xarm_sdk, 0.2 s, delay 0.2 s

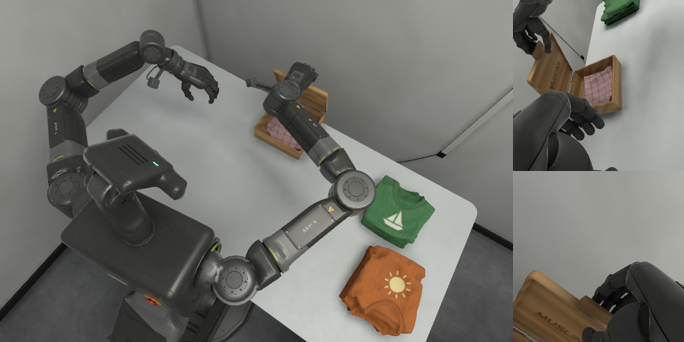R 682 -111 257, 44 -2 -90, 90 -3 44, 24, tips 15 27 125, 21 67 125, 4 67 125, -12 67 122, -27 69 110. L 512 158 222, 0 -1 -100, -34 94 -1, 50, tips 15 -15 124, 21 -79 125, 4 -79 125, -13 -79 122, -27 -82 109. Base. Camera 23 -295 1072, 36 19 -91, 44 -90 -1
right.set_servo_cartesian([682.4, -110.6, 256.9, 153.8, 0.1, 87.8])
right.set_gripper_position(215)
right.move_thumb(15.0, 27.3, 124.5)
right.move_index(21.1, 66.6, 125.4)
right.move_middle(4.0, 66.7, 124.9)
right.move_ring(-12.4, 66.6, 121.5)
right.move_little(-27.1, 68.8, 109.6)
left.set_servo_cartesian([511.8, 158.0, 222.4, -179.7, -0.1, -159.9])
left.set_gripper_position(439)
left.move_thumb(14.9, -14.5, 124.1)
left.move_index(21.4, -79.0, 125.2)
left.move_middle(3.7, -79.3, 125.2)
left.move_ring(-13.0, -79.2, 121.7)
left.move_little(-27.1, -82.3, 109.3)
base.move(0.0, 0.0, 0.0)

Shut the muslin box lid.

right.set_servo_cartesian([667.6, -109.5, 250.1, 152.2, 0.1, 87.8])
right.move_thumb(15.1, 27.1, 124.6)
right.move_index(21.2, 66.3, 125.3)
right.move_middle(4.0, 66.6, 125.0)
right.move_ring(-12.4, 66.5, 121.6)
right.move_little(-27.2, 69.5, 109.5)
left.set_servo_cartesian([511.8, 158.2, 222.4, -179.6, -0.1, -159.9])
left.set_gripper_position(442)
left.move_thumb(14.9, -15.1, 124.1)
left.move_index(21.4, -79.2, 125.3)
left.move_middle(3.7, -79.4, 125.2)
left.move_ring(-13.0, -79.4, 121.7)
left.move_little(-27.0, -82.3, 109.4)
base.move(0.0, 0.2, 0.0)
